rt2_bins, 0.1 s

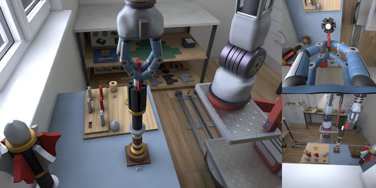R 726 215 427, 0 -1 -100, -100 1 0, 2, tips 18 -9 145, 18 10 145, -18 6 145, -18 -5 145. Base. Camera 790 617 686, -13 -77 -63, -99 16 1

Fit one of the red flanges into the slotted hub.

0 128 128 127 128 128 132 255 128 128 128 128 128 128 128 128 128 128 128 128 128 128 128
